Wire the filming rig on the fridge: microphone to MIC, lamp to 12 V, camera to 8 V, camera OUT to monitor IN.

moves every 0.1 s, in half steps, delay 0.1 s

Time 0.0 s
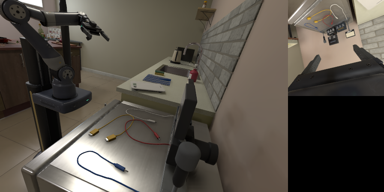C524 R438510468570541441563505578110e348495434

hold
B501496500
B503485500
B506471500
B509459500
B511449500
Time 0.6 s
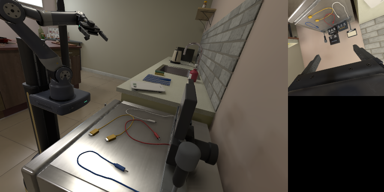C524 R436510459569541441563505577110e346495428

B511444499
R500500498 B511443499
B512445500
B511452500
B508463500
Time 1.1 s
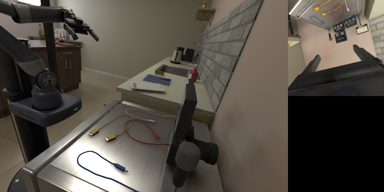C524 R432510428569541441563505577110e342495398

B505475500
B502489500
hold
hold
hold
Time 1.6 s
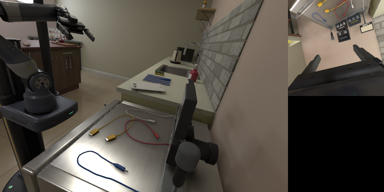C524 R430510419569541441563505578110e340495386

hold
R503502494502502498460
R505506493507502497460
R508512485513504494460
R513518478520508489460
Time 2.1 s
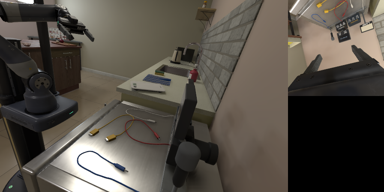C524 R431511418569542441564502577096e339495387

R518524472524510485460
R521528469527512484460
R521530465531514484460
R521530465531514484461
R521530465531514484500
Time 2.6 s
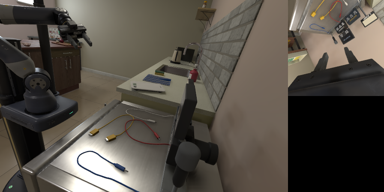C524 R437518410569546444571474566051e327497395

R523532465531514484500
R523532465531516484500
R521530465531516484500
R521528465530516486500
R521530465528516486500
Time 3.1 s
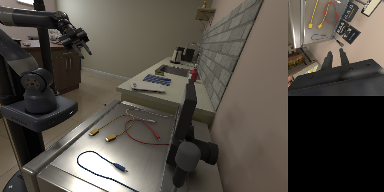C524 R443527400568551448573447543025e320496414

R523530465528518486500
R521530465530518486500
R521530465530518486500
R521530465528518486500
R523530465528518486500
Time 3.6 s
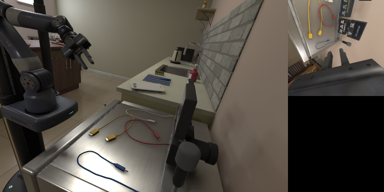C524 R449535391567556452569429513025e326492429

R521530465530520488500
R521530465530520488500
R521530465528520488500
R522530463528520488500
R521530465528520488500
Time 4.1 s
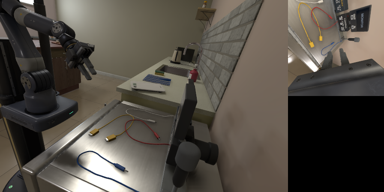C524 R456544381565561456560422480025e339487434

R521530465528522490500
R521530465528522490500
R521528465528522490500
R521528465528522490500
R522530463528524490500
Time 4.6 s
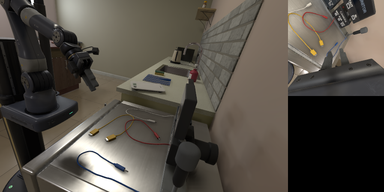C524 R462552372563566460544427448025e353483432

R521530465526524490500
R521530467526522490500
R521530465527524492500
R522530463527526492500
R521528465526524492500
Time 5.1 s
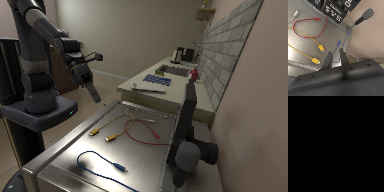C524 R468560362561571464523441423025e368482425

R521530465526524492500
R521530465526526492500
R521530465526526492500
R521530465525526494500
R519530464525526494500
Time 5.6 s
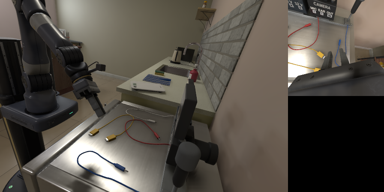C524 R475569352558575468499462408025e380483415

R521528465525526494500
R521530465525528494500
R521530465523528493500
R521532465523526495500
R521534465523526495500
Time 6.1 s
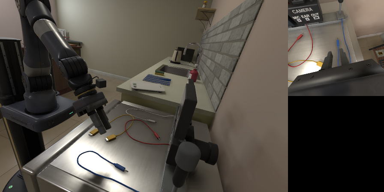C524 R481577342555579472473485405025e392487405

R519536468519524495500
R516536476515520496500
R513536484509512497500
R509534491
R507526497500502500500
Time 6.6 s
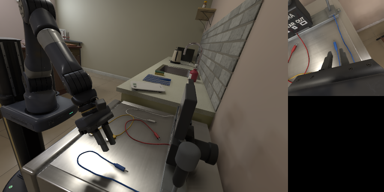C524 R486588335553581474456500410025e401493396

R504520499
R500510500
R498504500
hold
R500500500
hold
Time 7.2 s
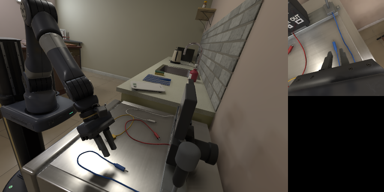C524 R487592335552581474456500410025e404495394

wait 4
R496498501
hold
hold
hold
R504506499500498500500
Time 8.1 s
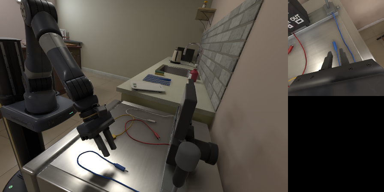C524 R487592335552581474456500410025e404494394

R512514498
R525528494500496498500
R532538491502496498500
R530542488
R526536490500498500500
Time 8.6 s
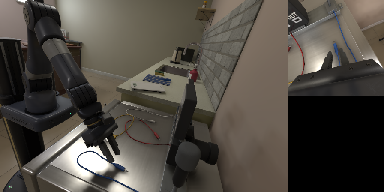C524 R492598334553581476458501409025e409499390

R517526492
R511516496
hold
hold
R498498502500500500475
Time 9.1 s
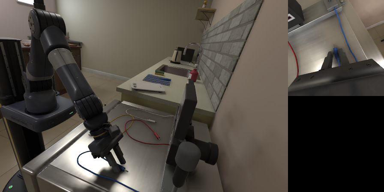C524 R497605332553581477459501409025e414504386

hold
hold
hold
hold
hold
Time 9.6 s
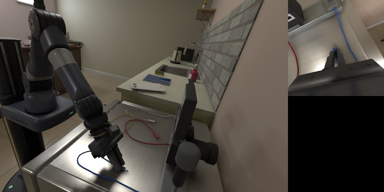C524 R497605332553581477459501409012e414504387

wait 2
R498488500
R496474501
R495454503
R499438508
R511434524500498500500
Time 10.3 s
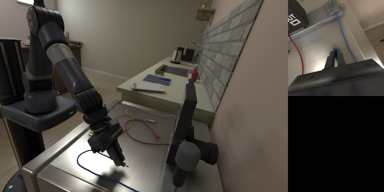C524 R496598332553581477459501409012e412501388

R522442540
R538464560498496500500
R549482578498492500500
R558494589500492500500
R559498590500492500500
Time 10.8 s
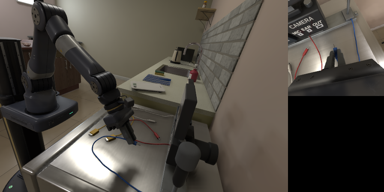C524 R506587348554581478463500407012e411497397

R560500588500492500500
R560500586500492498500
R557504567500494498500
R554506544500494500500
R552512520
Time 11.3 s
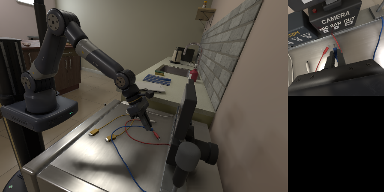C524 R523588369555581481469499405012e419500405

R551514499
R538512491
R521506493
R509500495
R502498498
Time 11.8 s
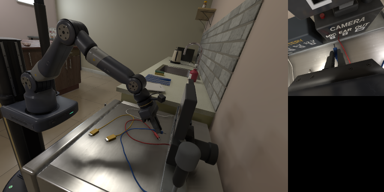C524 R533591370555581482470499405012e428507404

R500498498
hold
hold
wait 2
R502498498
R509498495
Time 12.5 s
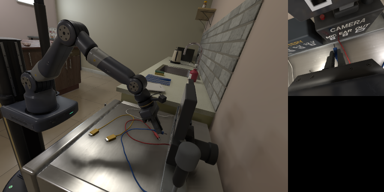C524 R534591369555581482470500405012e428507404

R515498494
R517498492500500498500
R515498494
R513496494
R513496496
